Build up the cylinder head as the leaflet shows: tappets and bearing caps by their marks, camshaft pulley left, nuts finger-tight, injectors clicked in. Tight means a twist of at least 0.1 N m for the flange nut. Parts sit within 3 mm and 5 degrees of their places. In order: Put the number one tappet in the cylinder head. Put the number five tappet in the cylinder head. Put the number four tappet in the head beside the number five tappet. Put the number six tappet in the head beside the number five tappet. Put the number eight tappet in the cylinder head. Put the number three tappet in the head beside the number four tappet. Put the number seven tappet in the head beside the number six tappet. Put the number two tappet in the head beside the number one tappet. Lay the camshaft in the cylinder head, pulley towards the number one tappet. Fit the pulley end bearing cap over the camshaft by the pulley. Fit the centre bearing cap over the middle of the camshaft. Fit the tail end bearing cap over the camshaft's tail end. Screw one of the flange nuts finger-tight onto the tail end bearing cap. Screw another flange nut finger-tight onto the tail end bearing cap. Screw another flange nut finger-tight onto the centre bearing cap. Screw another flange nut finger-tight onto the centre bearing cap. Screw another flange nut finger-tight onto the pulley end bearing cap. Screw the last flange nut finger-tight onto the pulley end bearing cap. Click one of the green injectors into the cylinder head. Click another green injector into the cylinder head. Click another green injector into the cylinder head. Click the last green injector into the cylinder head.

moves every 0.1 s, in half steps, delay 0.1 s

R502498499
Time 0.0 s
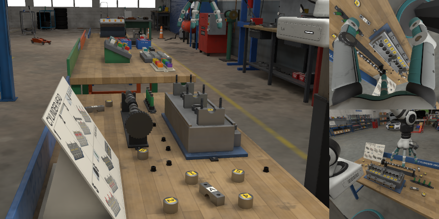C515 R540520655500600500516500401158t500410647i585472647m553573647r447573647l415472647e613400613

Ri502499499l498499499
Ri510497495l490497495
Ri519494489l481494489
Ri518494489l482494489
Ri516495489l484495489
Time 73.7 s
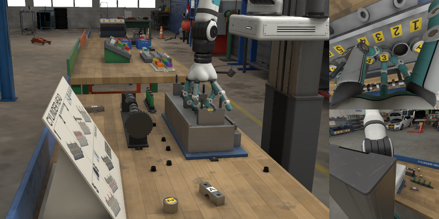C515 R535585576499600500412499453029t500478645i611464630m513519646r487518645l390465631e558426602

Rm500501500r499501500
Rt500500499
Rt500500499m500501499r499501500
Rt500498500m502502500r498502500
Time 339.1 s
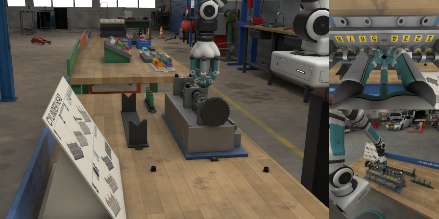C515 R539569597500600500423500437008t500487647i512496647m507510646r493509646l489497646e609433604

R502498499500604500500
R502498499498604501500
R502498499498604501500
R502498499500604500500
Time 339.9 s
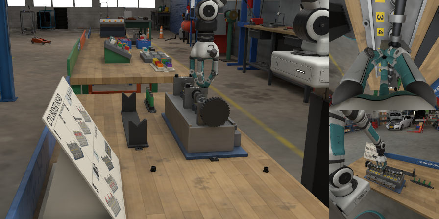C515 R539569597501600500434500575008t500488647i512496647m507510646r493509646l489497646e609433604

R500498500500604500500
R500498500500604500500
R500498500499604503500
R500498500499604503500
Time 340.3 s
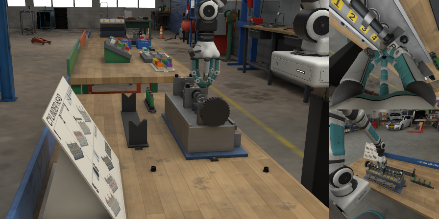C515 R539569596500600500496500600008t500488647i512496647m507510646r493510646l489497646e609433604

R500498500500604500500i481503488r509486490
R500498500500604500500
R500498500500604500500
R501498502500604500500
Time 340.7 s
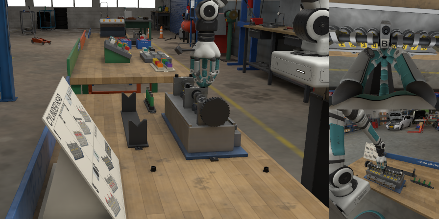C515 R539569596500600500573500568008t500488647i512496647m507510646r493510646l489497646e609433604

R501498502500580500500
R501498502498540501500
hold
hold
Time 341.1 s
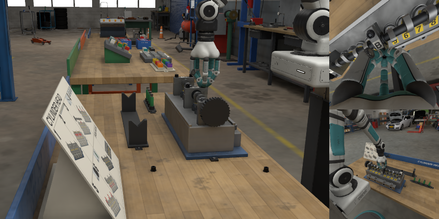C515 R539569596500600500596500527008t500488647i512496647m507510646r494510646l489497646e609433604

R501498502500502500500t500512493i485502491m494489493r506489493l514501492
R501498502500504500500t500504498i495501498m498496498r502496498l505500498
R501498502500498500500t500499500i501500500m501500500r500501500l499500500
R501496502500486500500
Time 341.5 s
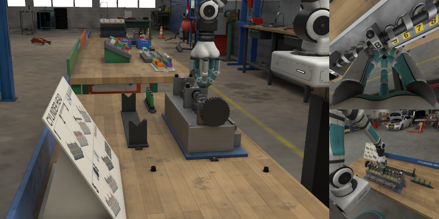C515 R539569596500600500597500526010t500487647i513496647m507511647r493510647l488497647e609433604

R501496502500458500500m501500499r500500499
R501496502500428500500t500499499i500499499m500500499r500500499l499499499
R501494502500408500500t500497499i502499499m502502499r498502499l497499499
R503494501500400500500t500495500i505498500m503504500r497504500l495498500
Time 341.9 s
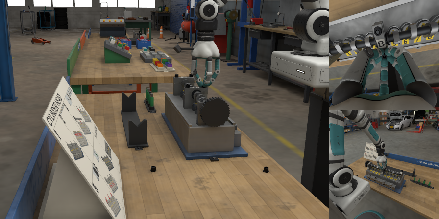C515 R539568596500600500580500561013t500486647i514496647m509512647r492512647l487496646e609433604

R503496501500396500500t500496500i504499500r497504500
R503500501500396500500t500498500i502499500m501502500l498499501
R501500502500396500500r499501500
R501498502500394500500m500499500
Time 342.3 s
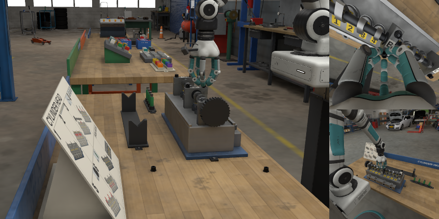C515 R539568596500600500515500599022t500481647i518494647m511516646r489516646l483495646e610432604

R501498502500394500500r501499500
R503498501500394500500
R503498503500396500500
R503498503500396500500
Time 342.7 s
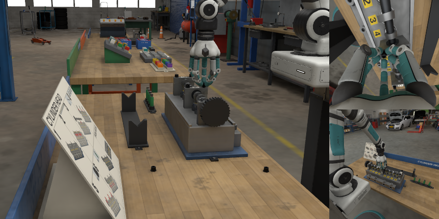C515 R539568596500600500441500581021t500481647i518494646m511515647r489515646l483495647e610432604

R501500502500394500500
R501500502500394500500
R501498502500396500500
R503498501500396500500
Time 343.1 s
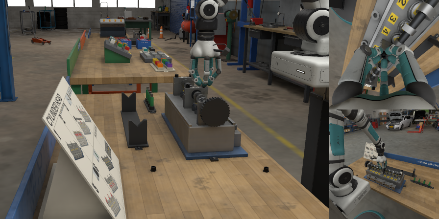C515 R539568596500600500401500516021t500481647i518494646m511515647r490515646l483495647e610432604

R503498501500394500500
R503498501500394500500
R501498502500394500500
R501500502500396500500
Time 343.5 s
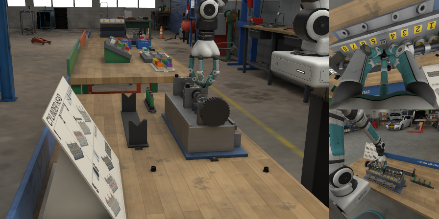C515 R539568596500600500419500442021t500481647i518494646m511515647r490515646l483495647e610432604

R501500502500396500500
R503498501500394500500
R503498501500394500500
R503498501500394500500
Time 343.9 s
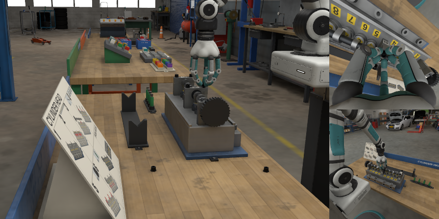C515 R539568596500600500474500403021t500481647i518494646m511515647r490515646l483495647e610432604

R501498504500396500500
R501498504501396502500
R501500502501394502500
R503498501500394500500
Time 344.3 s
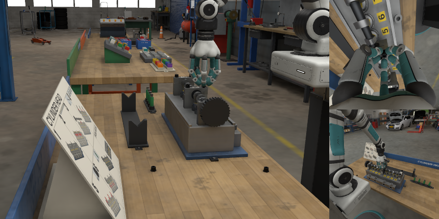C515 R539568596500600500557500418021t500481647i518494646m511515647r490515646l483495647e610432604

R503498501500394500500
R501498502500396500500
R501500502500416500500
R503498501500456500500
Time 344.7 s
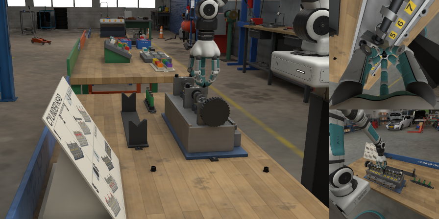C515 R539568596500600500596500473021t500481647i518494646m511515647r490515646l483495647e610432604

R503498501500486500500
hold
hold
R501502502500500500500t500504500i497501500m498498500r501498500l503501500
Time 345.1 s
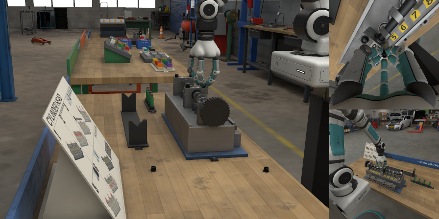C515 R539568596500600500600500493021t500481647i518494646m511515647r490515646l483495647e610432604

R501504502500498500500t500505500i496501500m497496500r502496500l505501500
R503504501t500505500i495502500m497496500r503496500
R503502503498506501500t500505500i495502500m497496500r503496500l505502500
R501500504498522501500t500505500i495502500m499500500r503496500l505502500
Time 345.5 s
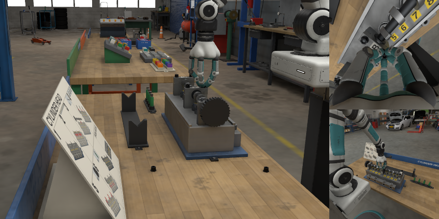C515 R539569596500600500600500494013t500486647i514495647m509512647r491512647l487495647e609433604

R501500502500542500500t500501499i499500499m499499499r501499499l502501499
R503500501500570500500t500505496i493502495m494493495r505493495l508502495
R503500501500594500500t500510493i486505491m490486490r509487490l514504490
R503498501500606500500t500513492i482508488m487483487r511484488l518505488
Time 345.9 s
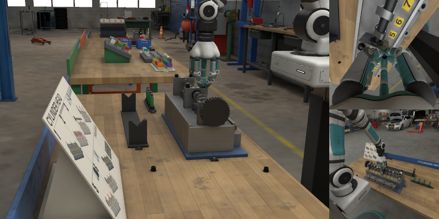C515 R539569596500600500593500463011t500487647i513495647m509512647r492511647l488496647e609433604

R503498501500608500500i483508489m488484488r510485489l517505489
R503496501500610500500r510486489
R503496501500610500500i484509489
R503498501500608500500
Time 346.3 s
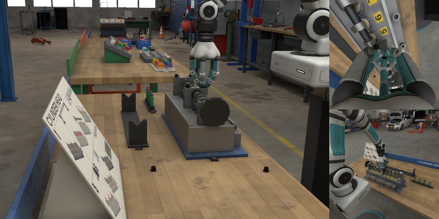C515 R539569596500600500529500404009t500488646i511495646m508510646r493509646l490496646e609433604

R503496501500608500500
R503496501500608500500
R502498499498608501500
R502496499498608501500
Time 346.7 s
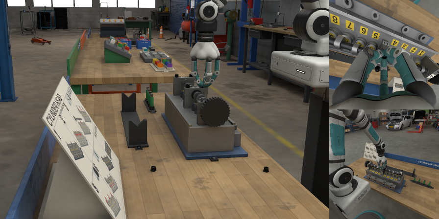C515 R539569597500600500452500412009t500488646i511495646m508510646r493509646l489496646e609433604

R502496499500610500500i485510489m488486488r511488490
R502498499500610500500
R502496499500608500500
R502496499498608501500
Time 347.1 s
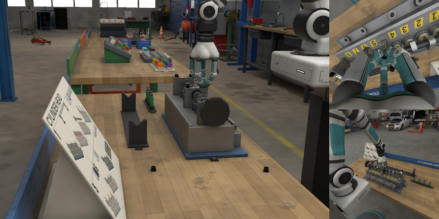C515 R539569597500600500406500465009t500488646i511495646m508510646r492509646l489496646e609433604

R500498500498608501500
R500496500500608500500
R500496500500608500500
R500498500500610500500
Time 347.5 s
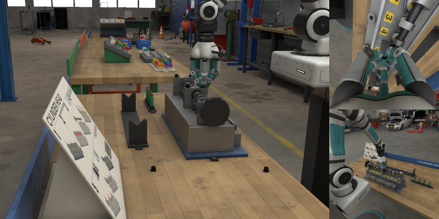C515 R539569597500600500414500551009t500489646i511496646m508511646r492509646l489496646e609433604

R500496500499610503500
R500496500499608503500i485510490r512487489l517504489
R500496500500608500500
R500496500500608500500
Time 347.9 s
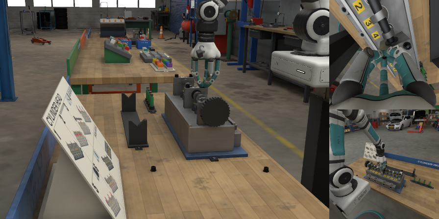C515 R539569596500600500478500597009t500489646i512496646m508511646r492509646l490496646e609433604

R501498502500608500500
R501498502498610501500
R501496502498610501500
R501496502500608500500
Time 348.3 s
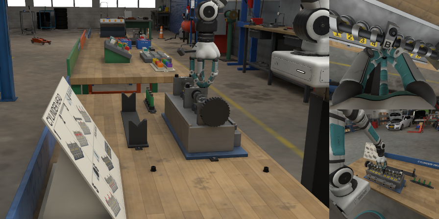C515 R539569596500600500555500583009t500489646i512496646m508511646r492509646l490496646e608433604

R501498502500608500500
R501498502500588500500t500511494i485510489m489484488r513487489l516505489
R503496501500546500500
hold
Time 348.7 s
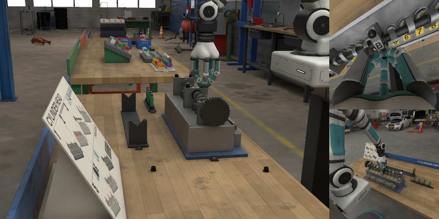C515 R539570596500600500596500530009t500489646i512496646m508511646r493510646l490497646e608433604

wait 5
Rt500510494i485511489m487484488r513487488l515504490
hold
hold
R503496503500504500500t500506497i491506494m493491494r508493494l509502495
R503496501500506500500t500501500i499501500m499499500r501499500l501500500
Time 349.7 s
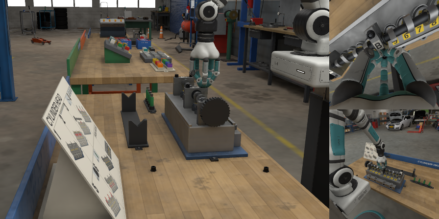C515 R539569596500600500596500528009t500489646i512496646m508511647r493510646l490497646e609433604

R503496501500498500500t500499500i501500500m501500500r500501500l499500500
R503494503500486500500m500500499r499500500
R503494503500458500500t500499499i500500499m500500499r500500499l499500499
R503494501500430500500i500500499m500501499r499501499
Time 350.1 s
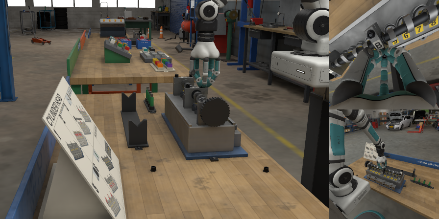C515 R539569596500600500595500531013t500487647i514495647m510512647r492511647l488496647e609433604

R503496501500410500500t500497499i503499499m502504500r498503499l497499499
R501496502500400500500t500497499i504499499m502503500r498504499l497499499
R501496502500396500500r499502500
R501498502498394501500t500498500i501500500l498499500
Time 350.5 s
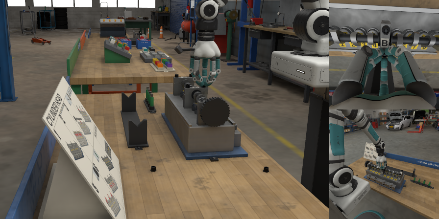C515 R539568596500600500560500580018t500484646i516494646m511514647r490513645l486495645e609432604

R503498501498394501500t500499501i500500501r500500501l498500501
R503498503500394500500t500499501
R503498501500394500500m499500500l499500501
R501500502500396500500
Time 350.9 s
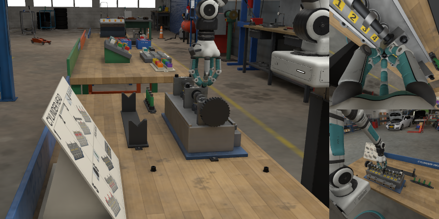C515 R539568596500600500486500599020t500482646i517494646m511515647r490514646l483495646e610432604

R501500502500396500500
R501498502500394500500
R503498501500394500500r500501500
R503498501500396500500
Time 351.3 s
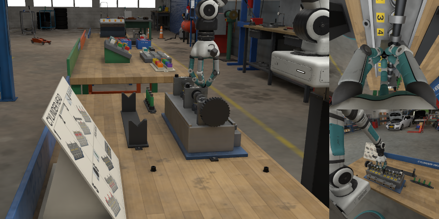C515 R539568596500600500427500568020t500482646i517494647m511515647r490514646l483495646e610432604

R501498502500396500500
R501498502500394500500
R503500503500394500500
R503500503500396500500
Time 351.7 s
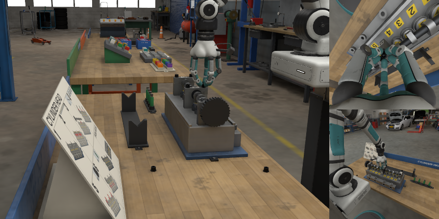C515 R539568596500600500401500487021t500482646i517494647m510515647r490515646l483495646e610432604

R501498502500396500500
R501498502500394500500
R503498501500394500500
R503498501500396500500
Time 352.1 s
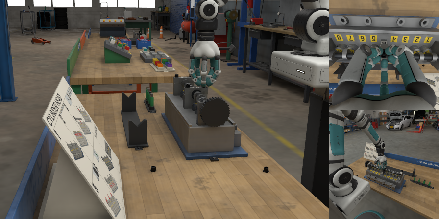C515 R539568596500600500439500421021t500482646i517494647m510515647r490515646l483495646e610432604

R501498502500396500500
R501498502500394500500
R503498501500394500500
R503498501498394501500
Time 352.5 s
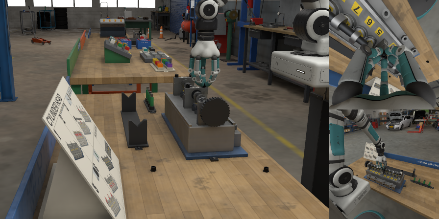C515 R539568596500600500512500401021t500482646i517494647m510515647r490515646l483495646e609433604

R503500501498396501500
R501500504501396502500
R501498502501394502500
R501498502500394500500
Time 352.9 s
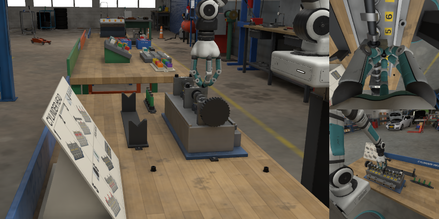C515 R539568596500600500578500438021t500482646i517494647m510515647r490515646l483495646e610432604

R503498501500414500500
R503498501500456500500
hold
hold
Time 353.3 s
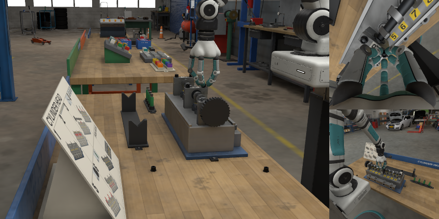C515 R539568596500600500600500491021t500482646i517494647m510515647r490515646l483495646e610432604

R501500502500500500500
hold
Rt500503500i497501500m499497500r501497500l503501500
R503502503500498500500t500505500i495502500m497496500r502496500l504501500
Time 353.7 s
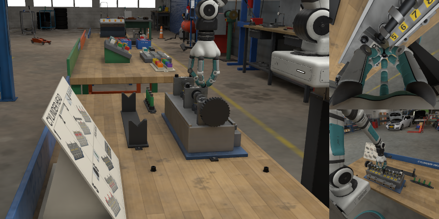C515 R539568596500600500600500493021t500482646i517494647m510515647r490515646l483495646e609433604

R503504503t500505500m497496500l505501500
R501504502t500505500i495502500m497495500r503496500l505501500
R503502501500512500500t500499500i500500499m497495500r503496500l505501500
R503500501498530501500m500499499r503496500l503501500
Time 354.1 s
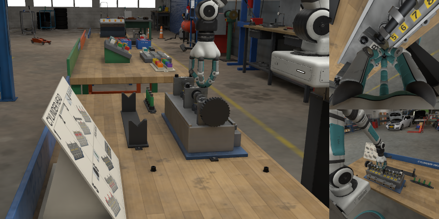C515 R539569596500600500600500493012t500486647i514496647m508512647r492511647l487496647e609433604

R503500501498554501500t500504498i494502497m497496497r502497498l504501498
R501500502500582500500t500511495i487504494m493492493r505493494l509503493
R501498502500600500500t500514493i483505491m490488491r507489491l515504490
R503498501500606500500t500514492i483505490m489486490r508487490l517504489
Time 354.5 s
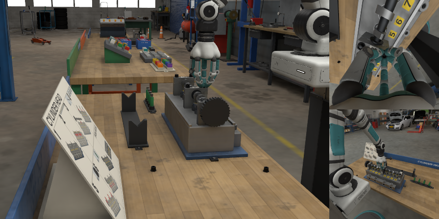C515 R539569596500600500590500456010t500486647i513496647m508510647r493510647l488497647e609433604

R503498501500608500500t500515492i481505489m489485489r509486489l518504489
R503498501500608500500i482505489
R503498501500608500500
R503498501500608500500i482504489l519503488
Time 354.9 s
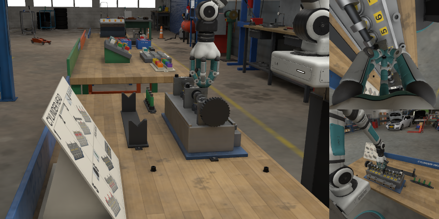C515 R539569596500600500531500405008t500487647i512497646m506509646r494509646l488497646e609433604

R503498501498608501500
R503498501498608501500
R503498501500610500500
R503498501499610498500
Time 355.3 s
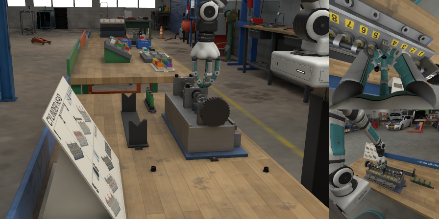C515 R539569596499600500454500411008t500487647i512497646m506510646r494509646l488497646e609433604

R503498501498608501500
R504498501498608501500
R504498501500608500500i483503490r508485490l519502488
R503498501500608500500
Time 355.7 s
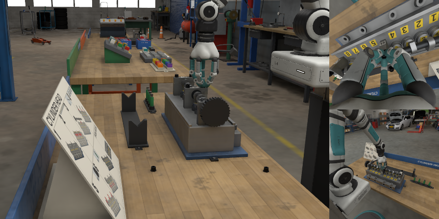C515 R539569596500600500407500463008t500487647i512497646m506510646r493510646l488497646e609433604

R502498499500608500500
R502498499498610501500
R502498499498608501500
R502498499500608500500
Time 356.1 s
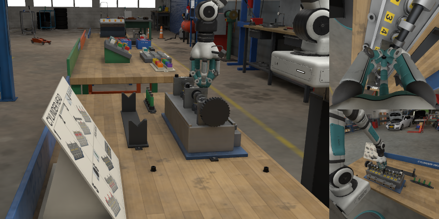C515 R539569596500600500413500550008t500487647i512497646m506510646r493510646l488497646e609433604

R502498499500608500500t500515491i483502490m492485490r509485489l520502488
R502498499500608500500
R502498499501610502500
R502498499501610502500
